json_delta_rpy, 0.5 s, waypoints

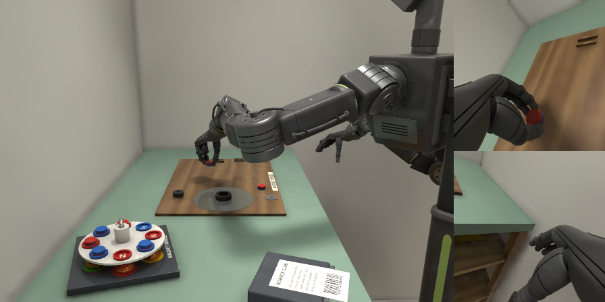R 430 -146 13, 20 29 -93, 98 -5 20, 81, tips 13 -10 103, 18 89 104, 3 90 105, -11 90 102, -24 88 86. L 506 366 73, 1 0 -100, -98 -20 -1, 19, tips 13 -23 104, 20 -54 105, 5 -55 105, -9 -35 48, -18 -35 43. Base. Camera -411 1044 430, 75 -61 -27, -63 -77 -1

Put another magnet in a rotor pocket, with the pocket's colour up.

{"right": {"position": {"x": 0.3, "y": -0.1, "z": -0.1}}, "left": {"position": {"x": -75.2, "y": 113.3, "z": 10.0}, "rotation": {"roll": 0.2, "pitch": 0.8, "yaw": 25.5}, "grip": 0.05, "thumb": {"thumb_x": 2.1, "thumb_y": -15.3, "thumb_z": -4.1}, "index": {"index_x": -1.0, "index_y": 8.1, "index_z": -2.1}, "middle": {"middle_x": 0.0, "middle_y": 7.1, "middle_z": -2.1}, "ring": {"ring_x": -0.4, "ring_y": -0.3, "ring_z": -0.4}, "little": {"little_x": 0.3, "little_y": 0.8, "little_z": 0.8}}, "base": {"forward": 0.1, "left": 0.1, "turn_left": -0.1}}
